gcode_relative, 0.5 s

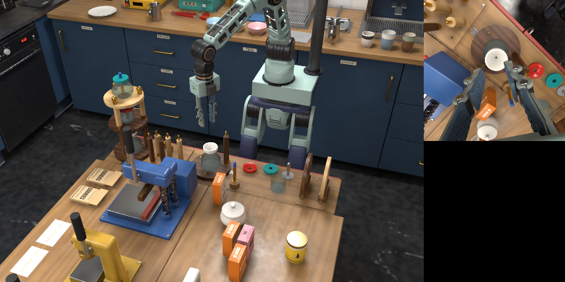R 507 -157 236, 0 1 -100, -84 54 0, 36. Base. Camera 1775 402 1172, -74 -31 -60, -37 93 -3

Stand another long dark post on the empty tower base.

G91 G1 X25.4 Y-61.0 Z1.8 A-0.4 B0.0 C59.0 S35.8
